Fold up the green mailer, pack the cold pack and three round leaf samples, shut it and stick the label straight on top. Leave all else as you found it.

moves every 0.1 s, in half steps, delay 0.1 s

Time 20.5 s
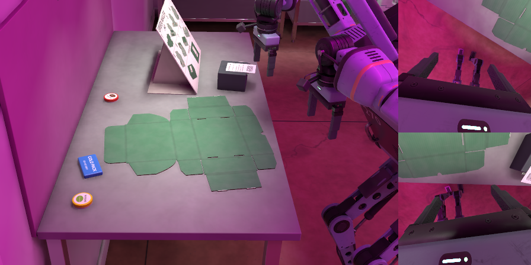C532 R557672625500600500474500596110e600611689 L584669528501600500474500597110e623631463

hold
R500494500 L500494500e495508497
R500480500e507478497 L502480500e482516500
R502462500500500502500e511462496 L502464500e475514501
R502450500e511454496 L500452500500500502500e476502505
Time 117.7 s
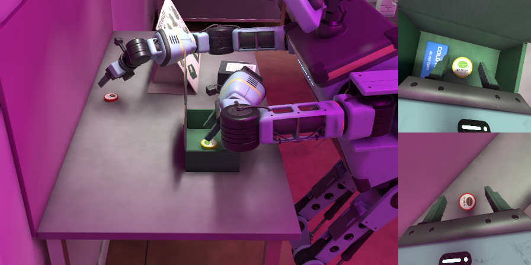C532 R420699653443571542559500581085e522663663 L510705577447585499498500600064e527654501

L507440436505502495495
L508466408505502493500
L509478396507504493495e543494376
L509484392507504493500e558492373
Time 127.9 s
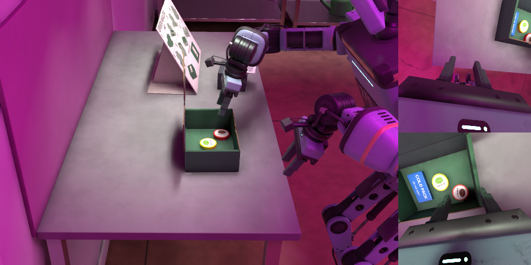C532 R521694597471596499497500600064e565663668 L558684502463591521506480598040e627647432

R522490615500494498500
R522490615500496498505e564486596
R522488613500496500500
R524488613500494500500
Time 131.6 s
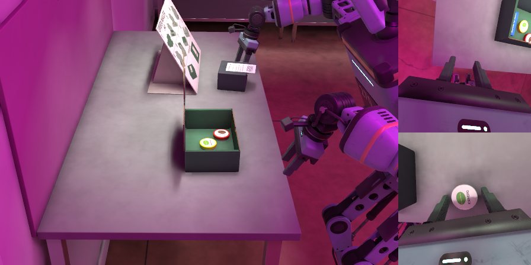C532 R546719729473596493476500597071e635646721 L558684502463591520506481598040e627647432

R500500500
hold
hold
R500500500500500500496
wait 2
R500482500
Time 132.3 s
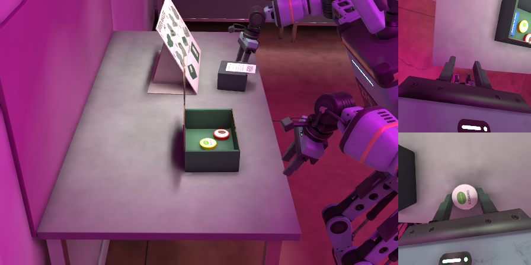C532 R546718729473596493477500597054e635646721 L558684502463591520506481598040e627647432

R500460500
R500438498
R497424493
R485422473
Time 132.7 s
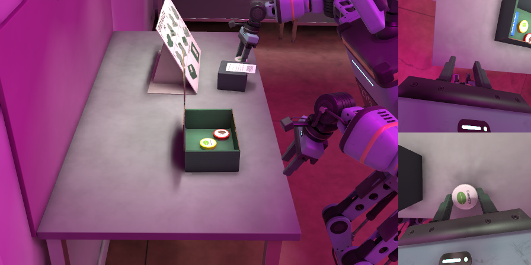C532 R546711729473596493477500597054e637645721 L558684502463591520506481598040e627647432

R474430448498500500500
R464438425496500501500
R458442412494502501500
R454444405494502501500
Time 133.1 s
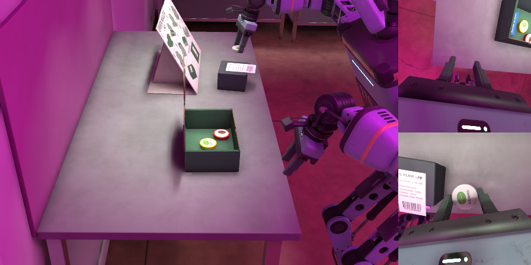C532 R541695719473596492477501597054e634645721 L558684502463591520506481598040e627647432

R453444407494502501500
R453444407494502501500
R455446407494502501500
R460450404496502501500e427506477
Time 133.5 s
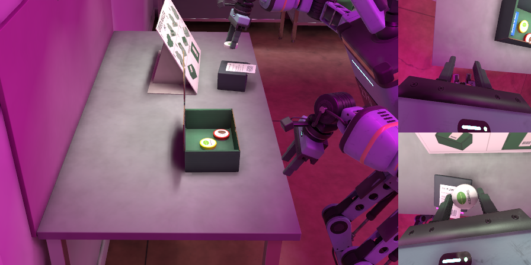C532 R531682698472595489479505598054e621650719 L558684502463591520506481598040e627647432

R465456401496502501500
R473464393496504501500
R479476390496508499500
R482478386498508500500
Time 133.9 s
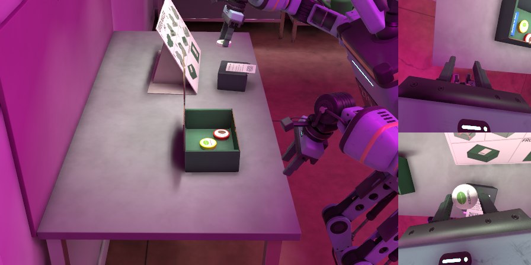C532 R525673679471595487480508598054e605651713 L558684502463591520506481598040e627647432

R482480384498508500500e433496458
R484482387498508500500
R482486388498508500500
R477506391500506500500
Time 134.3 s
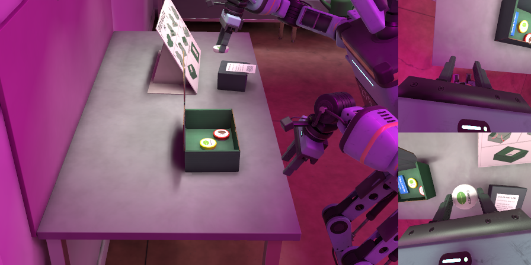C532 R521667651471595487488509599054e590651703 L558684502463591520506481598040e627647432

R469526398502504498500
R464542403504504499500
R464550405504504499500e447510430
R464554405504502499500e451510427
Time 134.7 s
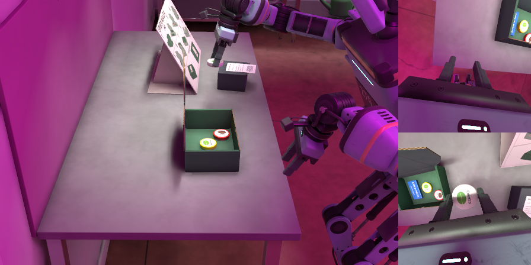C532 R514672628471595490492508599054e575652688 L558684502463591520506481598040e627647432

R462552405506502499500
R462550405506504499500
R464552405506504499500
R465554409504502501500
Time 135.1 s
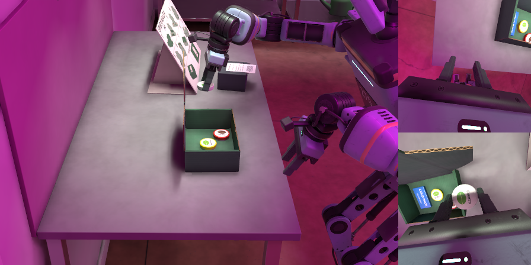C532 R506683607472596495495503600054e565655670 L558684502463591520506481598040e627647432

R467558418504502501500
R478570445e487522440
R489582473502502500500e499530473
R497588495e505540495
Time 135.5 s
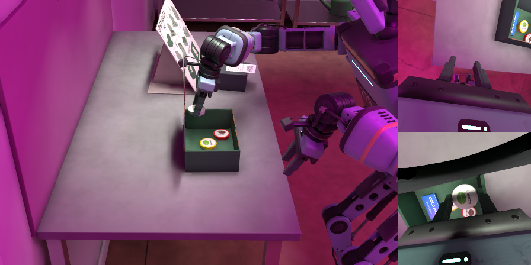C532 R500696590473596499496500600054e560659652 L558684502463591520506481598040e627647432

R500582500e508540502
R500564502
R500542502
R502526500
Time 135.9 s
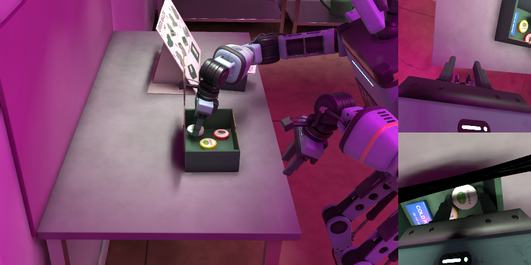C532 R500712589472596499497500600054e561667651 L558684502463591520506481598040e627647432

R500514500500500500510
R500504502500500500509
hold
R500500500
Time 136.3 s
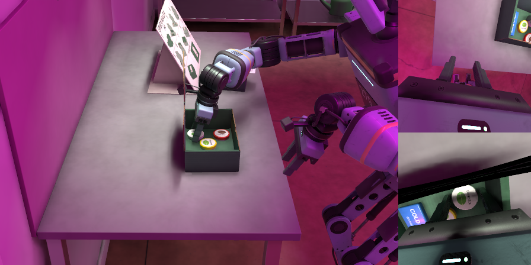C532 R499717589472596499497500600063e562669651 L558684502463591520506481598040e627647432

hold
hold
R500474500 L480494510496514501500
R500446500 L455486524489530502500
R498416502500498500500 L429478537484546501500
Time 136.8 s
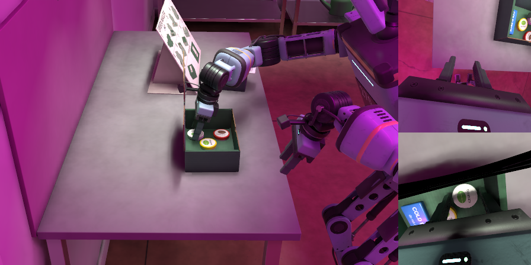C532 R500713589472596499497500600063e561668652 L555683503464591521514483598040e625647433

R501402506500496500500 L411472545479558502500
R511404527499480506500e502456543 L403468548477564504500
R522424551496462511494e517470587 L403468548477566504500
R524442572495448517500 L406470551479564502500
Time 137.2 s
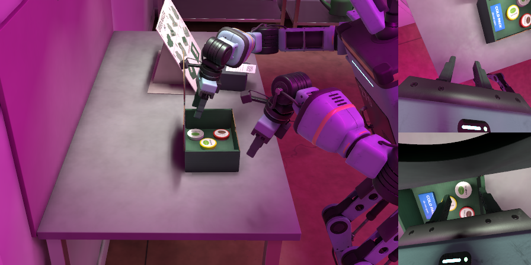C532 R501694593469595496486500599061e561659656 L536677513472594521554497584040e604645443

R518452583492438519493 L404468550477564504500e413470589
R502460584491434516500 L403470548477566504500e422466596
R484466580489436516495 L404470544477564504500e430468604
R476470569489440516500 L411472539479560504500e442470607
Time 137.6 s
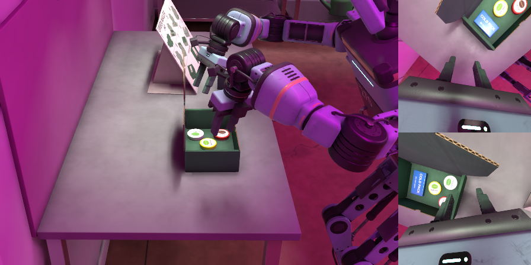C532 R504684608464590477448501586050e570658680 L517671522479596518585508552040e585639463

R476474560491444515500 L420476535481556504500
R475472542491444513495 L429478531483548505500
R474476519489438512500 L440484525485538505500
R469472502489434514500 L458488516491526504500
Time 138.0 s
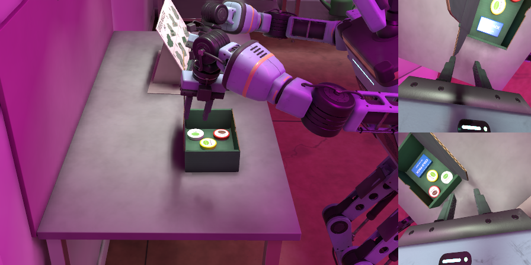C532 R498677622472583453414499551040e576657688 L498665532484598512598515508040e573633487

R469472494489432514500 L481494504495512503500
R475476491492442511500
R481480492494454509500
R488488498496472507500
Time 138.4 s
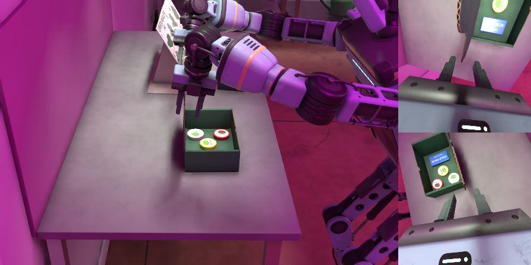C532 R492672621489578438401495511040e568655677 L494664533483598510599517499040e571630496

R494496501497488504500
hold
hold
hold
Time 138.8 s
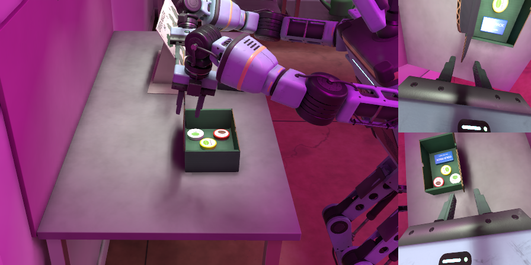C532 R491671621495576435400492497040e566653672 L494664533483598510598517499040e571631496

hold
hold
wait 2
R500514490 L496516501
R498528477500500500497 L493534503500502500497
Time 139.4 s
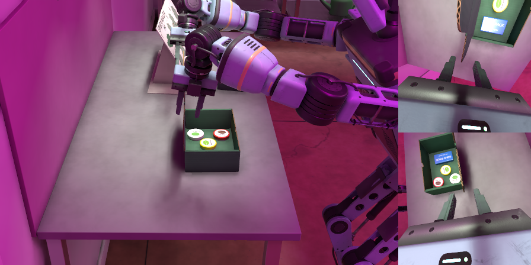C532 R491671620495576435400492498040e566653672 L494664533483598510598518499040e571631495

R499540465 L491552506
R500544461500502500492 L490556508500502498490
R505534473500504500500 L501542506502494492500
R511516488500508498482 L513520505502482488482
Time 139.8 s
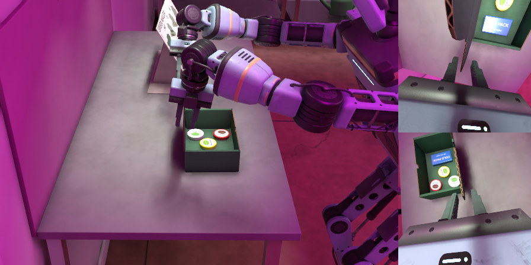C532 R491678614495576435400492498029e565658670 L493674534484598510599517498029e570636496

R515504497498518498500 L522506504502470488500
R519502498498530498485e526516552 L525502505504462489485
R521502498498546500500 L525502505505450493500e505496473
R524500495496558499500 L525500507504438499500
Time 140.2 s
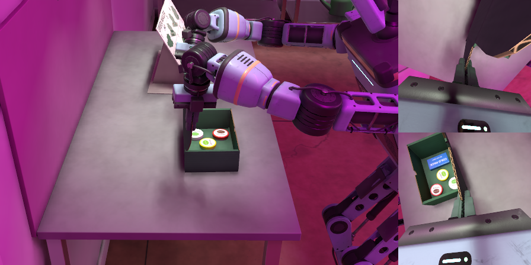C532 R493681612487576436401493512003e569662677 L497677535490599510598508518003e570638496

R524500491494564499500 L524500511504434501500
R523502486496566499500 L522502513506434499500
R522502484496564497500 L519502516506434499500
R518502481496564497500 L516500520504434501500
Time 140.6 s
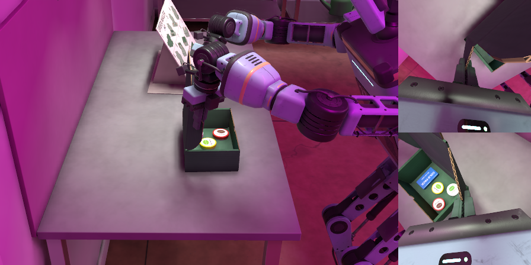C532 R499681610455573449420494560002e577664689 L502677538486599508575505566002e572638489

R516502479496566499500 L514500521504434501500e502492500
R515502478496566499500 L512500523506434501500
R511502478496564499500 L509502524506434501500
R509504477496564501500 L509502526505434503500
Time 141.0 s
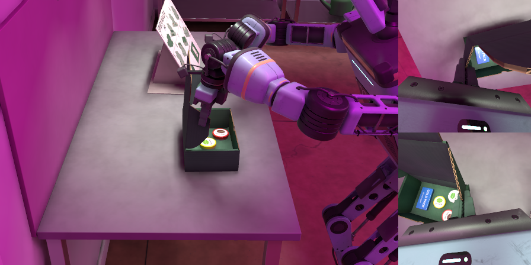C532 R503681605436572473459497591002e576664686 L506677542483599503534503594003e572637489

R509506477495562505500 L509504524507438507500
R510508480494556511500 L510506522505444513500e503494496
R517516487495538524500 L518514514505460527500
R522524494497520536500e506528499 L527522505502480539500
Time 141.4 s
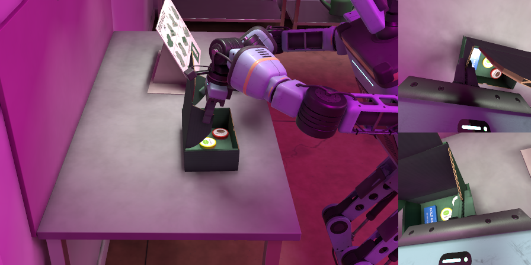C532 R505682600425566500501501600002e568667673 L508679548475597498491499600003e571636491

R524530503499506545500 L533530500498494549500
R525536507504496552500 L535540497495502556500
R523536509506492552500 L531542496493508554500
R517530507506492540500 L525534495491510543500
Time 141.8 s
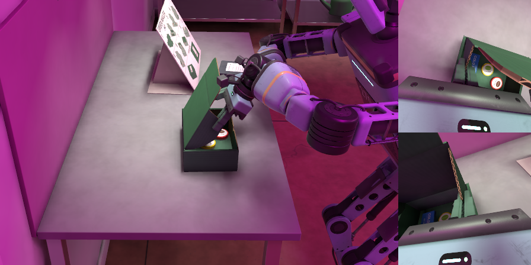C532 R511689600406534500501504600002e573676677 L515686548442581497490497599003e575639479

R509520504507494526500e516518513 L515524495494506529500
R504510503504498511500e505504505 L507512497
R500504502502502502500e500500498 L502504498499500504500
R500500502
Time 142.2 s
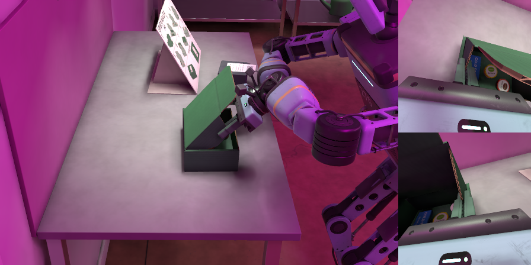C532 R512693601402517496496501600002e577681680 L518690547428570497495498600003e577644474

hold
hold
hold
L500498500500498500510
L504496499500498500506
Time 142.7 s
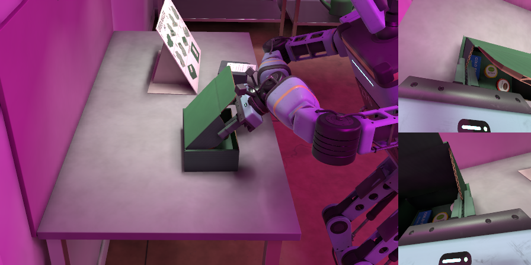C532 R513693601402517496497501600002e577681680 L518690547428570497495499600005e577643474

L516484503500500502505
L534462505498504500500e505474495
L543436511493514496507e509450494
L537414518480532488500
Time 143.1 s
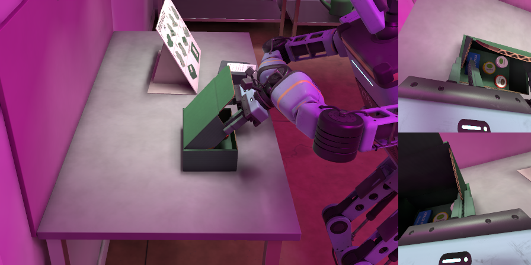C532 R512693601402518497497501600002e577681680 L523684548429570498498500600022e578641473

L525400527471550482513
L516396534465560479500
L503404537464562478514
L481418543464564476500
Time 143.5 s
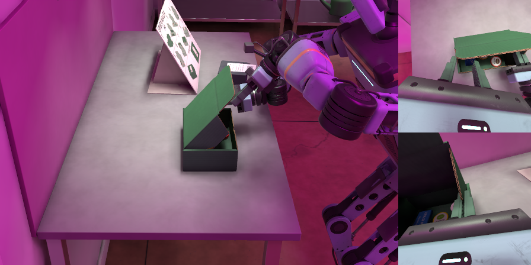C532 R512692602402518498498501600002e577681680 L528663554439579507536520591043e580626474

L464438546464566476516
L458452547462566478500
L461468543462566478512
L468498536463564480500e482490588
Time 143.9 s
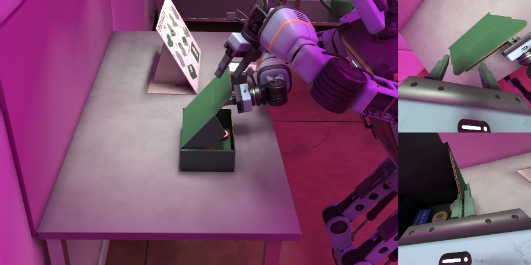C532 R512693601402518498498500600002e577681680 L521649564458590509577531556072e577618489

L474522527465562483500e484502578
L482534521468554485500e487512565
L491546515478540489500e487518542
L502560509489520494500e490526508
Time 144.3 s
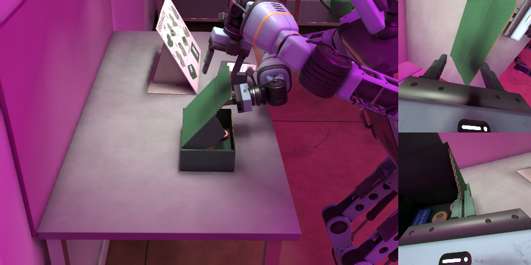C532 R512693601402518498498500600002e577681680 L516654570473596500596527510076e574618506

L510570502e491530484
L504584501
L490588500499498506500
L475580501500498508500
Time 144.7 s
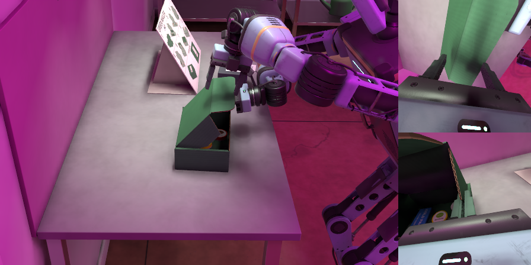C532 R512693602402518500500499600003e577681679 L519669570476597499597524503077e572624505

L467566500500498512486
L466546497501498516500
L474526497500498518460
L484512497501498516464
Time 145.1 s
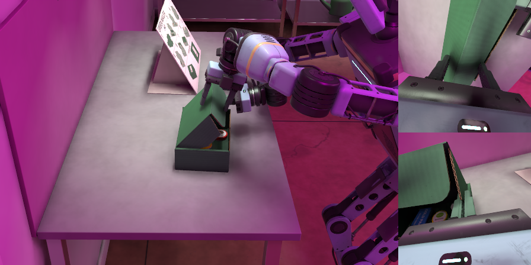C532 R512693602402518500500500600003e576681679 L513681571469595499595531503057e570631505

L493508496500498512500
hold
hold
hold
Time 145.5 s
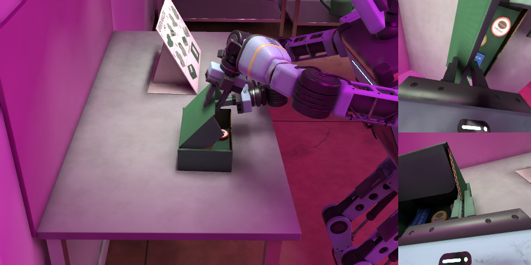C532 R512693602402518499499500600003e577681679 L512681570462592498592538503030e570631503

R501496496498496500510
R505496497498496500506
R515496499496498499512
R539500500498500500500 L498508500
R561498500500500500509e507508505
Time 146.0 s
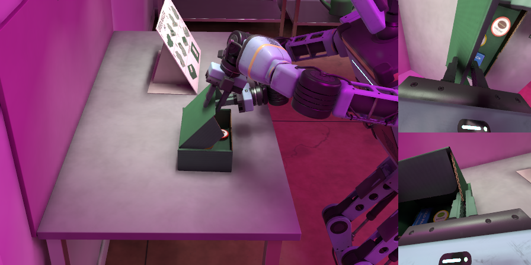C532 R513692601402517498498500600007e577681680 L512681570462592498592538503030e570632503

R561496510e511502515
R544494527e518496530 L498508500
R522492566500500500500e538480563 L498514500502504502500
R509490598502498500500e564460596 L500524500500508508500e501504484
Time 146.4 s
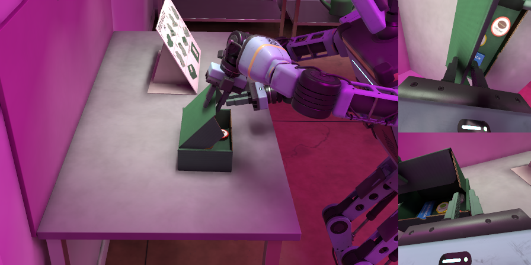C532 R526691604402517497498501600021e580682683 L512681570462593498592538503029e570632503

R506488611515494505500e585444607 L508540500500508518500
R508488612531488510500e600432604 L518554500502506529509
R511490608546482515500 L523562496501504535500
R517488607557478520505 L523556498502502531500
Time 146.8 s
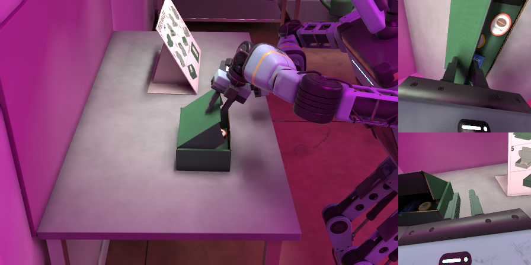C532 R528689627401514495493489599021e597671705 L514688571450587501587550498038e570633498

R533486600561476520500 L527536499502500500500
R546484595562476518500 L533516498501500465505
R562480588562474516500 L535504499498500451500
R571476582562474516504 L533504498498500451517
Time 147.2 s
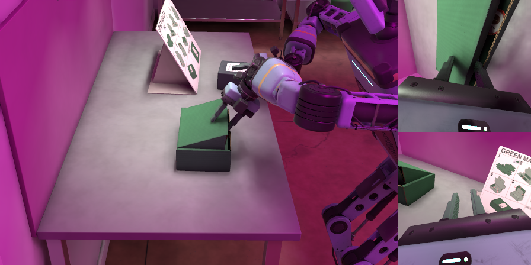C532 R535686649402504481482445582026e627654720 L520696570449586502586551497046e570636496

R571482575558478516500 L527514499499500465500
R562488567550482514500e611440484 L516524499502500482500
R554492566548484514500e588448477 L510530500500500492506
R556496568550484514500e556434473 L504532499499500496500e495510503
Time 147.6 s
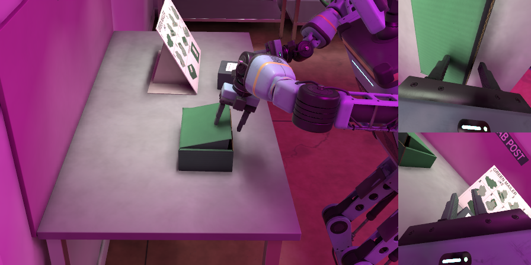C532 R548682663405504468479417552030e655637719 L525697570471596501596529497064e570638498

R556502566550484514500e532424474 L502532500e500510502
R550502557544484513500e513434476 L502528500
R540500547536486511500e506452481 L500522500
R525500529523490509500 L500510500
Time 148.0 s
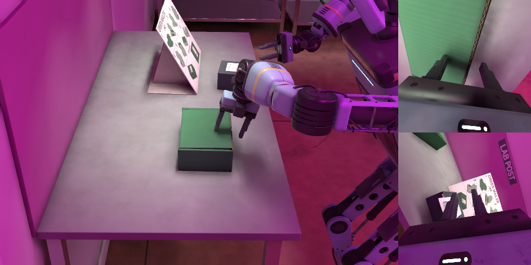C532 R561682679409508459486402512030e665622713 L526704570474596501596526497070e569641498

R510500510509496504500 L500496500
L498470500500498498500
L496438497502494498500
L488438489507478497500
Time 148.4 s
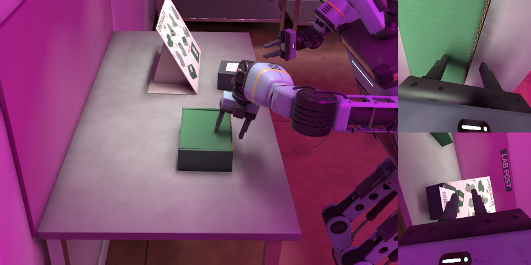C532 R565682683411509456490401501030e665619712 L526704570474597501597526497070e569640498

R500500500 L473460480514456493489e503484495
L458480473521440488500e501498494
L453490470523432486478e499510496
L451496468523428486500e499514496
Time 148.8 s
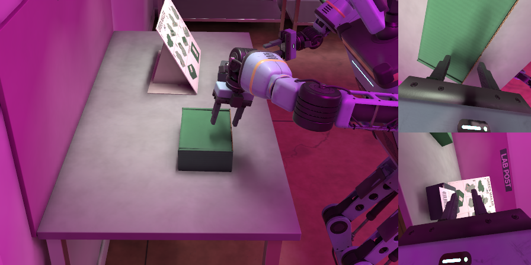C532 R565682683411509456490401501030e665619712 L521693566479598503594519528059e570637497

L451496468521426488487e498512500
L453496470523426488500e498510500
L453494470523428486487e500508500
L449492469523428486500
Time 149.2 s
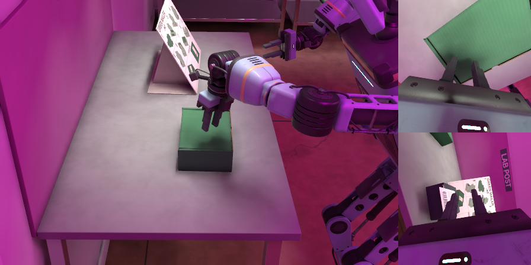C532 R564682683411509456490401501030e665619712 L510692560486598510565502576033e570640496

L449496469523428488480
L458496477518438489500
L469498482514454493500
L482498490509474496500
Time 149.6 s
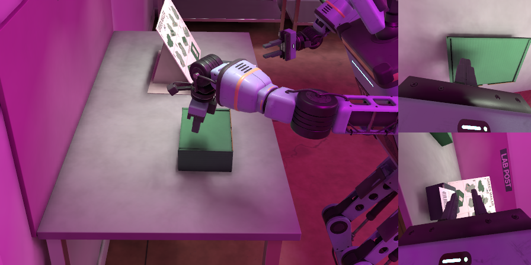C532 R564682683411509456490401501030e665619712 L499690553488597519518483597000e569642498

L493498495504490499500
hold
hold
R500518500500500502500
